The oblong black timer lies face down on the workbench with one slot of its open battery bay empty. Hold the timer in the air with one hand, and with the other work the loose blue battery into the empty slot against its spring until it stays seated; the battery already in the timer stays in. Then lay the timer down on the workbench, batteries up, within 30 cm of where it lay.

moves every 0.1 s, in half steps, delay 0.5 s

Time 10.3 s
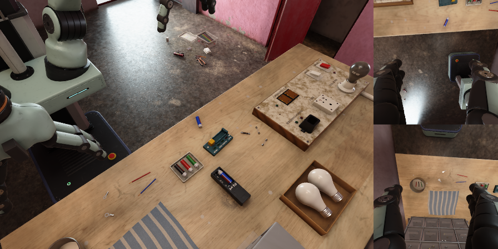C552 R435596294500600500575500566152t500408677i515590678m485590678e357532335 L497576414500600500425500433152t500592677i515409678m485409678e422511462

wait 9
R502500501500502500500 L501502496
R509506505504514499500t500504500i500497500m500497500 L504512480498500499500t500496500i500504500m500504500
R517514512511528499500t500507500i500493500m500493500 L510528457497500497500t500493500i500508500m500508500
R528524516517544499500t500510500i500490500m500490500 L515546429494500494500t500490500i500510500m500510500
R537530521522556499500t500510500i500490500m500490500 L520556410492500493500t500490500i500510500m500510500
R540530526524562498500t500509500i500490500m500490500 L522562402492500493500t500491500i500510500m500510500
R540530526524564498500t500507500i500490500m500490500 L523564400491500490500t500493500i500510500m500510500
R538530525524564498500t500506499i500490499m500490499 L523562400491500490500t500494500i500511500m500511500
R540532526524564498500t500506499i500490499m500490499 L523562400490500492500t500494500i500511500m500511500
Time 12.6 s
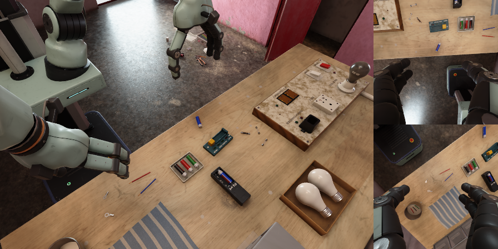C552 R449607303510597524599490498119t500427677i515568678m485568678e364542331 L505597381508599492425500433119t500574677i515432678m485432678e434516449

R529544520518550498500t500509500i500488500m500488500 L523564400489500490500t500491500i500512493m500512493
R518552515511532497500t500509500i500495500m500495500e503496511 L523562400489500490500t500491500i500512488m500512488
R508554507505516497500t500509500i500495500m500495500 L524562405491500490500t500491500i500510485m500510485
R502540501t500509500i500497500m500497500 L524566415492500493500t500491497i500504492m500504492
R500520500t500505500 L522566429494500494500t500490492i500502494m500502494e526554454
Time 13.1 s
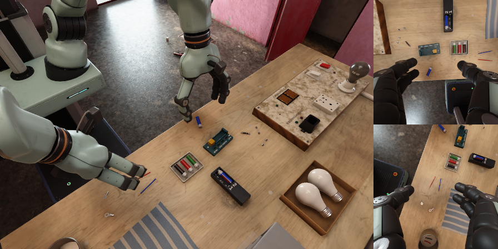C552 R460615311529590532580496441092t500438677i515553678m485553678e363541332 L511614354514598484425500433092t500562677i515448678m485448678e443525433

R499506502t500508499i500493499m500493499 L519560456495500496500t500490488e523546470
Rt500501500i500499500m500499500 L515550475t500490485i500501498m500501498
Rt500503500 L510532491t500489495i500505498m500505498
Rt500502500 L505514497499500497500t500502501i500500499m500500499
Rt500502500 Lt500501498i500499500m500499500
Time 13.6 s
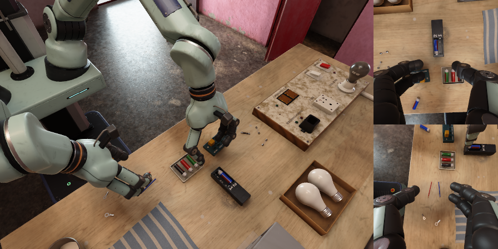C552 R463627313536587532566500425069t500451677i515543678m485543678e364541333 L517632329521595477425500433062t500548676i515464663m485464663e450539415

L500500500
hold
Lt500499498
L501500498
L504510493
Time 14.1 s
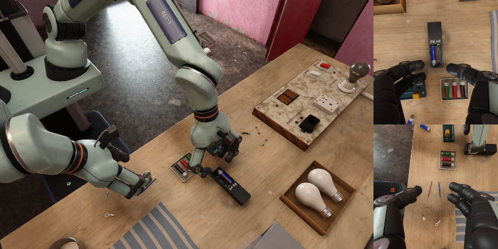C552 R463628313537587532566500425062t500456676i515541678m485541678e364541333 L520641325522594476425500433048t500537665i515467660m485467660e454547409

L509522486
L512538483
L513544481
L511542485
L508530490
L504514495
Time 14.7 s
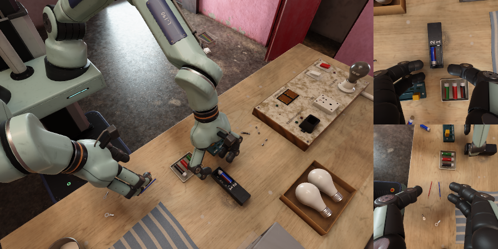C552 R463628313536587532566500425062t500457676i515541678m485541678e364541333 L520642324522594475425500434049t500537659i515465661m485465661e454548408

hold
hold
hold
Lt500497499i500504499m500504499
L500500500t500495499i500505499m500505499
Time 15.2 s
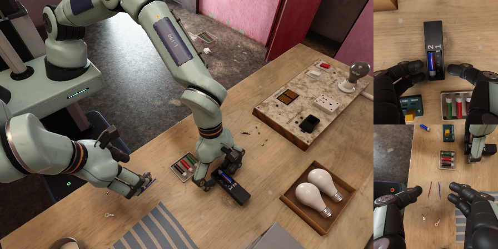C552 R463628313536587532566500425062t500457676i515541678m485541678e364540333 L523652320522594476425500434049t500536659i515465661m485465661e457556403

hold
Li500505500m500505500
Lt500495500i500505500m500505500
Lt500495500
Lt500499500i500501500m500505500
Lt500498499i500503499m500503499
Lt500490495i500510496m500509496
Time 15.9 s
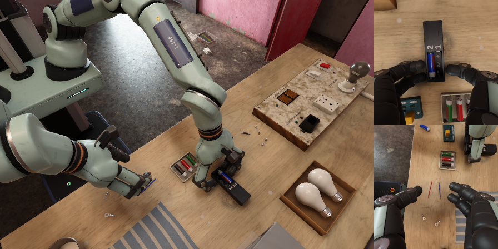C552 R463628313536587532566500425062t500457676i515541678m485541678e364541333 L524652319522594475425500434041t500533659i515469660m485469660e457557403

Lt500482491i500515493m500514493
Lt500480490i500516493m500515493
Lt500480490i500517493m500517493
L500494500t500481491
L500486500
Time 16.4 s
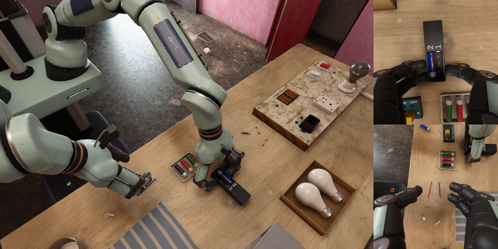C552 R463628313536587532566500425062t500457676i515541678m485541678e364541333 L524652319522594475425500434035t500530659i515472660m485473660e457557403

L497468501500502500500
L497448503500504500500
L489442509500516500500
L477454518500534500500
L468472527502552501500
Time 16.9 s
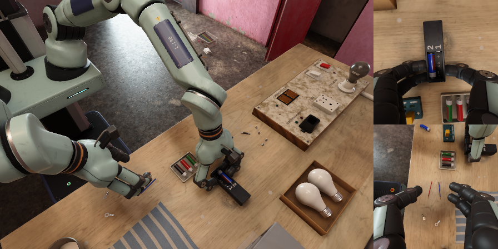C552 R463628313536587532566500425062t500457676i515541678m485541678e364541333 L524652319522594475425500434031t500528657i515474659m485474659e457557403

L460482531502564501500
L458488532502568501500
L455490533502570501500e521498551
L455490533504572501500e521504545
L457490534504570501500
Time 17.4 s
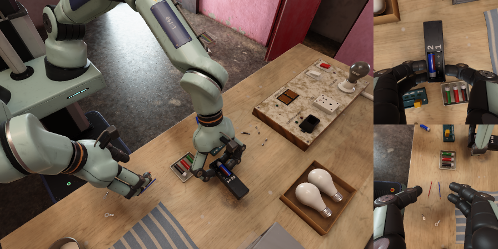C552 R463628313536587532566500425062t500457676i515541678m485541678e364541333 L521641321519594473417501444031t500528658i515474659m485474659e456550408

L456490532502570501500
L456492532502570501500
L456490530504570501500
L455490527504566501500
L454490512504552501500
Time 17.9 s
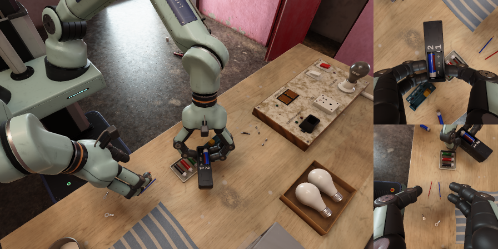C552 R463628313536587532566500425062t500457676i515541678m485541678e364541333 L509637330500595469400502503031t500528658i515474659m485474659e460547422

L453490495501534503500
L451490475501518503500
L448490459
L446490452
L448492455500500500500e489498475
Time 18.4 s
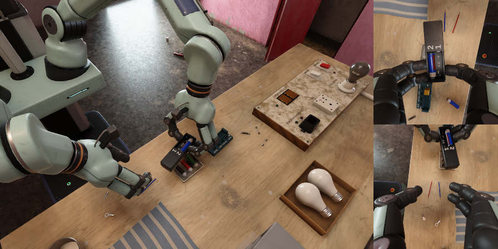C552 R463628313536587532566500425062t500457676i515541678m485541678e364540333 L497634338483596476422501563031t500528658i515474659m485474659e462547427

L459494465
L475496479
L489498490
hold
hold
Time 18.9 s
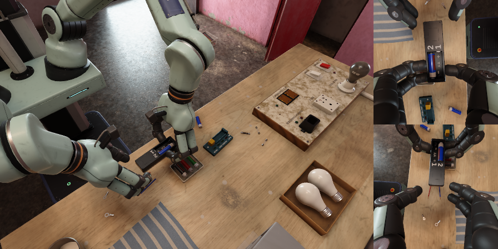C552 R463628313536587532566500425062t500457676i515541678m485541678e364540333 L483632331478596481433500575031t500528658i515474659m485474659e459545422

hold
Rt500503500i500497500m500497500 L500498500
Rt500505500i500495500m500495500
hold
Rt500505500i500495500m500495500
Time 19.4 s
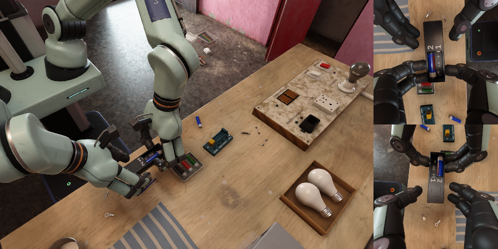C552 R463628313536587532566500425062t500457676i515541678m485541678e364541333 L477631326478596481433500575031t500528658i515474659m485474659e458545419

Rt500505500i500495500m500495500
Rt500505500i500495500m500495500
Rt500505500i500495500m500495500
Rt500505500i500495500m500495500
Rt500505500i500495500m500495500
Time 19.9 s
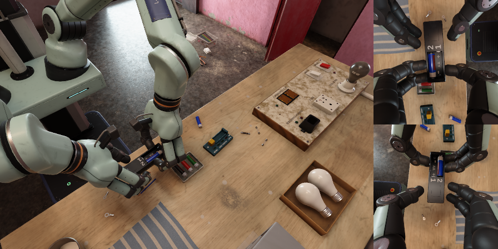C552 R463628313536587532566500425054t500461676i515537678m485537678e364541333 L477631326478596481433500575031t500528658i515474659m485474659e458545419

Rt500505500i500495500m500495500
Rt500505500i500495500m500495500
Rt500501500i500499500m500499500
Rt500512496i500491497m500491497
Rt500524490i500481493m500482493
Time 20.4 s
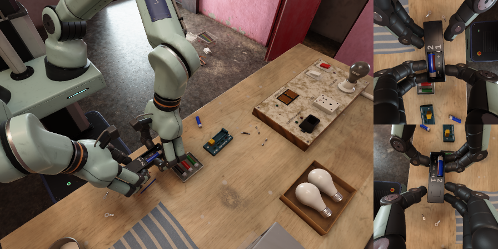C552 R463628313536587532566500425039t500468676i515530678m485530678e364541333 L477631326478596481433500575031t500528658i515474659m485474659e458545419

Rt500533485i500474490m500475490
hold
Ri500474491m500475491
hold
hold
Lt500490496i500509497m500509497
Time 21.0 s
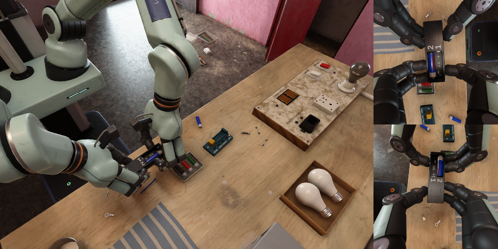C552 R463628313536587532566500425031t500472676i515527678m485526677e364541333 L477631326478596481433500575031t500528658i515474659m485474659e458545419

Lt500500499i500501500m500501500
Lt500501500i500499500m500499500
hold
Lt500500499i500499500
Lm500499500
Lt500505500i500495499m500495499
Lt500507502i500492500m500491500
Lt500507503i500493501m500493501
Lt500503501i500496501m500496501
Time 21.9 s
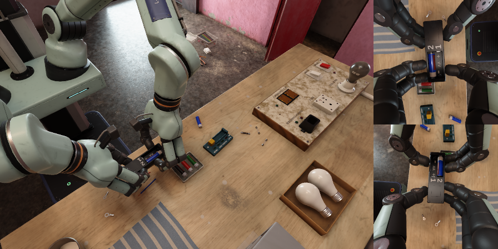C552 R463628313536587532566500425031t500473676i515527678m485526677e364541333 L477631326478596481433500575036t500531658i515472660m485472660e458545419

L501490503i500499501m500500501
L506472506t500499499
L514460515501508498500t500499500
L526458530499522496500
L538474544499540491500e508502520
L544496557500556487500e516510522
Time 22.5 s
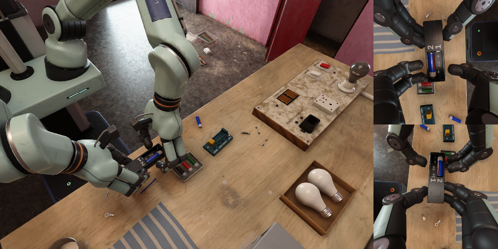C552 R463628313536587532566500425031t500473676i515527678m485526677e364541333 L477631326478596481433500575050t500537660i515465661m485465660e458545419

L548516565501568485500
L549520569501572484500
L550520572501574484500
L550520572501576484500
L550520570499576483500
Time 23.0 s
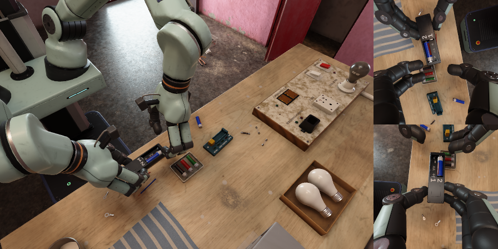C552 R463628313536587532566500425031t500473676i515527678m485526677e364541333 L484623334479597484451504587049t500536659i515464661m485465661e458543422

L550520570499574483500
L549522569501572484500e506498544
L543526565501568485500
L535536552500554487500
L521550530501532492500
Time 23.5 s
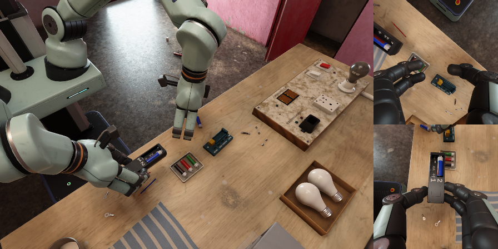C552 R463628313536587532566500425031t500473676i515527678m485526677e364541333 L498628353487599496518506598049t500536659i515465661m485465661e461544430

L508554513501516496500
L503542503
L499522502
hold
L500500500
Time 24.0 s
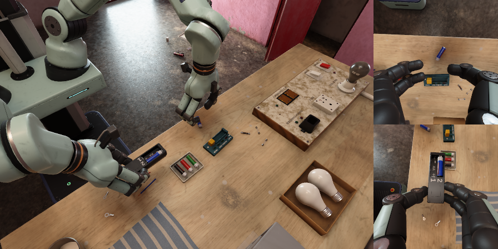C552 R463628314536587532566500425031t500473676i515527678m485526677e364541333 L509636369499600499569501572049t500536659i515465661m485465661e462543441

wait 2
L501516496t500497499i500504499m500503499
L503532492t500495499i500505499m500505499
L505544491500498500500i500505499
L505544491i500505500m500505500
L502536494t500496500i500505500m500505500
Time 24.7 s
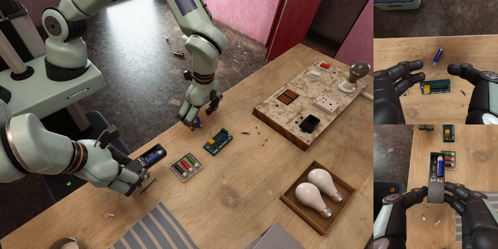C552 R463628313536587532566500425031t500473676i515527678m485526677e364541333 L510644370500600500572500569049t500536659i515465661m485465661e464546442

L501522498t500495500i500505500m500505500
Li500505500m500505500
Lt500497500i500505500m500505500
Lt500498500i500505500m500505500
Lt500497500i500505500m500505500
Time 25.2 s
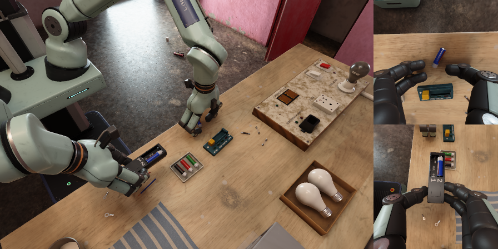C552 R463628313536587532566500425031t500473676i515527678m485526677e364541333 L511652368500600500572500570039t500532658i515470660m485470660e467551439

Lt500497500i500505500m500505500
Lt500496500i500505500m500505500
Lt500496500i500505500m500505500
Lt500496500i500505500m500505500
Lt500496500i500505500m500505500
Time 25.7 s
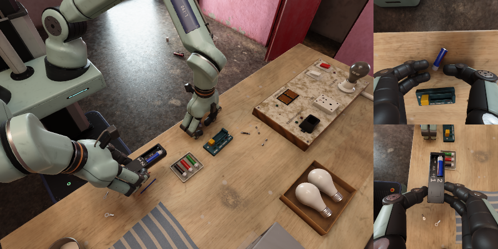C552 R463628313536587532566500425031t500473676i515527678m485526677e364541333 L511655368500600500572500570027t500527658i515477660m485478660e468552439

Lt500496500i500505500m500505500
Lt500496500i500505500m500505500
Lt500495500i500505500m500505500
Lt500500499i500501500m500499500
Lt500497498i500502498m500501499
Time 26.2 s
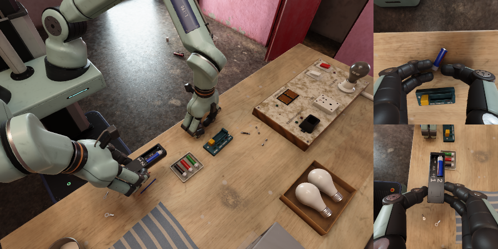C552 R463628313536587532566500425031t500473676i515527678m485526677e364541333 L511655368500600500572500570014t500521659i515484660m485485660e468552439

Ri500473490 L500500500t500494496i500505496m500503497
L500490500t500491495i500507496m500506496
L500474500t500493496m500505497e498494506
L500446500t500493497i500509497m500504499
L498426499500502500500i500509496
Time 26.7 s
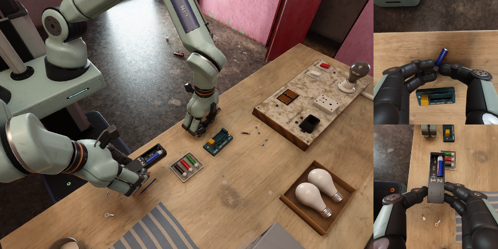C552 R463628313536587532566500425031t500473676i515527678m485526677e364541333 L511655368500600500572500570005t500517659i515489660m485491660e468552439

L488418485495510503500t500493497m500502500
L474424470490520505500t500493497i500511495m500502500
L459436452483534507500
L444448435477544507500
L436458426474550508500e504504508
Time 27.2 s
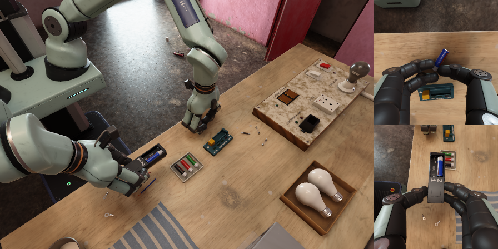C552 R463628313536587532566500425031t500473676i515527678m485526677e364541333 L511649368500600500572500570000t500515657i515488660m485496656e467550440

L437460424473552510500t500492496i500512494m500501500e510514501
L437460424472552509500e515520494
L435458423472552509500
L434458425471552511500
L439460425473550510500
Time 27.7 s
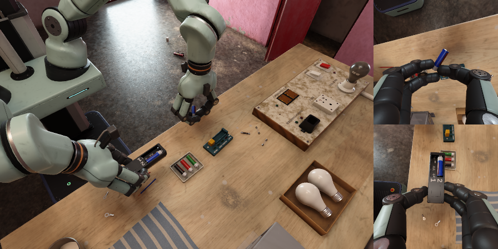C552 R463628313536587532566500425031t500473676i515527678m485526677e364541333 L502630358495599488586510550000t500514658i515488661m485498656e462543442

L441472430476544509500
L443484437481534506500
L450502447488520504500
L460514461495508503500
L474516477
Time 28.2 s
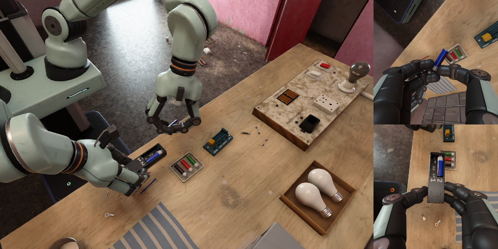C552 R463628313536587532566500425031t500473676i515527678m485526677e364541333 L484619337476593471597525500000t500514658i515488661m485499657e465548439

L487510487
hold
hold
Lt500493497i500513493
hold
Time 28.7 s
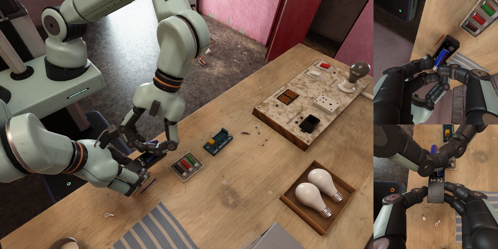C552 R463628313536587532566500425031t500473676i515527678m485526677e364541333 L470617321463587466591528470000t500514658i515488661m485499657e467555429

L500500500
L500506500497500501500
L502512501497500503500
L505520504497500503500
L505522504497500503500e513522511
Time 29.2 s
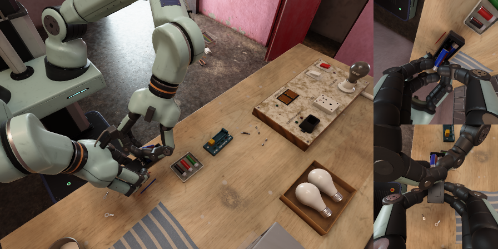C552 R463628313536587532566500425031t500473676i515527678m485526677e364541333 L469618320463586466591528471000t500514658i515488661m485499657e467555428

L504518506
L505512504
L503506503
L503502503
hold
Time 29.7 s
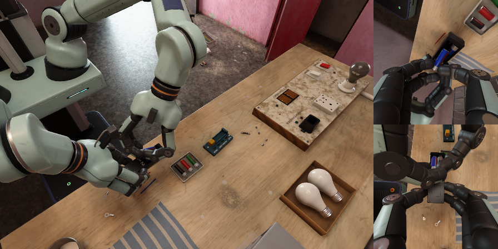C552 R463628313536587532566500425031t500473676i515527678m485526677e364541333 L469620320462585465591529470000t500514659i515489661m485499657e468557429

hold
L500500500
hold
Lt500494498i500510495
Lt500498499i500504498
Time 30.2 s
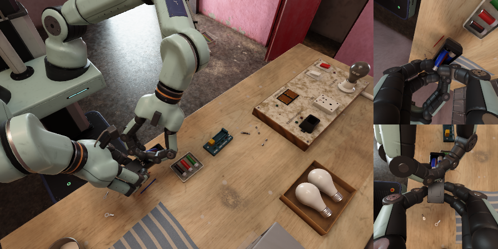C552 R463628313536587532566500425031t500473676i515527678m485526677e364541333 L470623321461585464591529470000t500514659i515489661m485499657e470560430

Lt500501500i500499500m500499500
hold
Lt500501499m500498500
Lt500501499i500499499m500498500
Lt500503499i500497499m500496500
Lt500507500i500493499m500490501
Lt500509500i500492499m500484502
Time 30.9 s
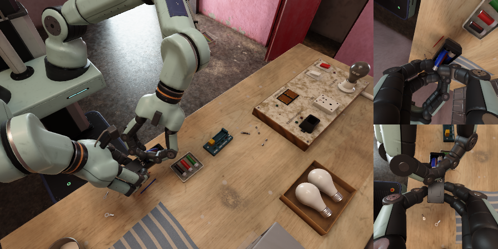C552 R463628313536587532566500425031t500473676i515527678m485525677e364541333 L470623321461585464591529470000t500515659i515488661m485499657e470560431

Lt500505500i500494500m500486503
Lt500501500
Lt500498500i500499500
Lm500498501
L499494497t500499500
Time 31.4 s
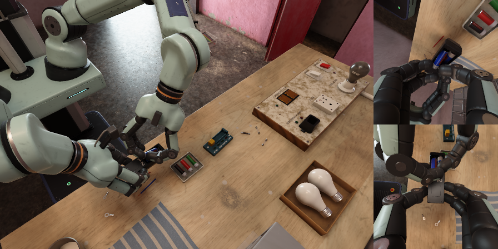C552 R463628313536587532566500425031t500473676i515527678m485526677e364541333 L470623321461585464591529470007t500519658i515485660m485494657e470560431

L500490494502498501500
L503488486506492500500
L503492478511486499500
L502498475511488499500
L501504477508492501500
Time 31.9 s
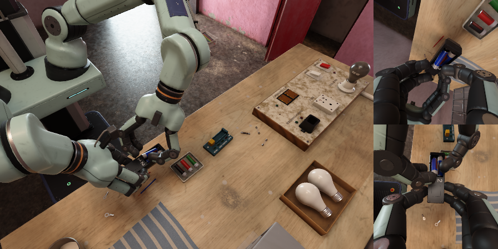C552 R463628313536587532566500425031t500473676i515527678m485526677e364541333 L470623321461585464591529470021t500523659i515479660m485480660e470560431

L503506484
L503504492
L499502497
hold
hold
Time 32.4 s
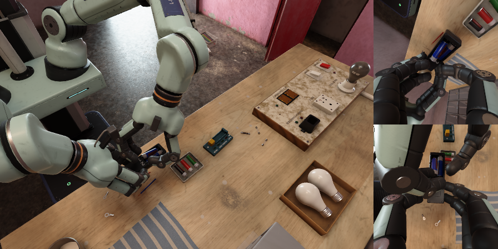C552 R463628313536587532566500425031t500473676i515527678m485526677e364541333 L471622316463587467593531479021t500522659i515479660m485480660e468558424

L500500500
L502500501
L505504504
L506508506
L508508507
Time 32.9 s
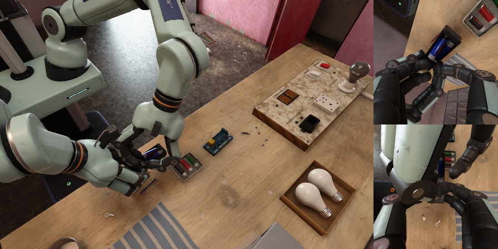C552 R463628313536587532566500425031t500473676i515527678m485526677e364541333 L471623314464587467593531481021t500522659i515479660m485480660e467559421

L508506507
L510506508
L509506510
L506510506i500502499
Rt500531487i500473489m500477492 L503512503i500504499
L502512501498500499500
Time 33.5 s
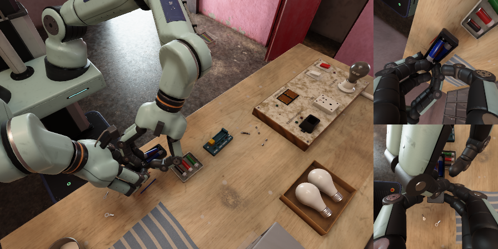C552 R463628314536587532566500425031t500473676i515527678m485525677e364541333 L473624316464587467593532481021t500522659i515478660m485480660e468560422

L502512501i500505499
Li500506498
L500506500
L497502497i500506498
L495500496
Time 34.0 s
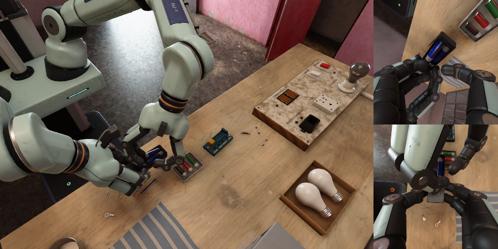C552 R464628314536588532566500425031t500473676i515527678m485525677e364541333 L474626317464587467593532481022t500522659i515476661m485480660e468560423

L494496494
L494492494i500505499
L496490494i500503499
L497488497
L498486499i500498500
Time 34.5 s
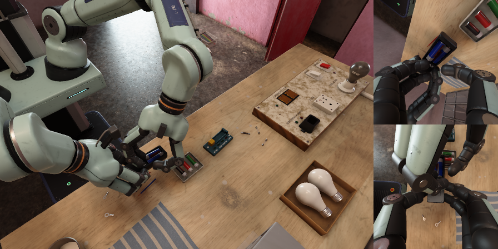C552 R464628314536588532566500425031t500473676i515527678m485525677e365541333 L473627316464587467593532481021t500522659i515478660m485480660e469561423

L499486502i500497501
Li500497501
Li500498501
hold
hold
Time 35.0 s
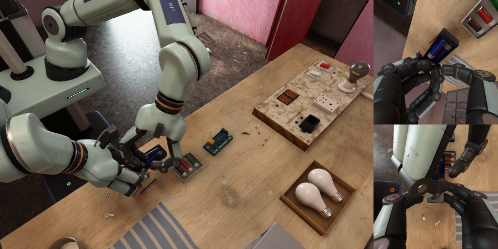C552 R463628313536587532566500425031t500473676i515527678m485525677e364541333 L472624315464587466593531481019t500522659i515483659m485480660e468560422

L508504507497500503500i500499500
L515508513494500506500
L515512513496500507500
L506512506
L502514501
L500518500
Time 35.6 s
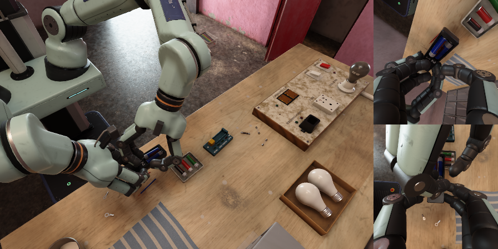C552 R463628313536587532566500425031t500473676i515527678m485525677e364541333 L472623315464587466593531480020t500522659i515480660m485480660e468559422

L500516500
L500512500
Li500500501
L500504500
L500494500i500501502
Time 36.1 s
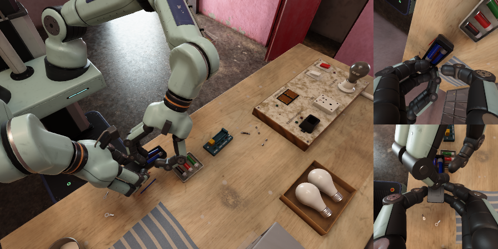C552 R463628313536588532566500425031t500473676i515527678m485525677e364541333 L475626317460584464592534480021t500522658i515479659m485480660e470562425

L500482500
L494476498
L491476495
L494484494i500500499
L499494497
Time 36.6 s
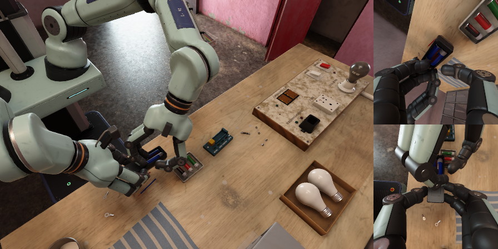C552 R463628313536588532566500425031t500473676i515527678m485525677e364541333 L475628317460584464592535480021t500522658i515479659m485480660e470563425

hold
hold
L509488510t500502500i500498500m500498500
L521478520500498500500t500505500i500495500m500494500
L527474526505486504500t500508500i500491500m500491500
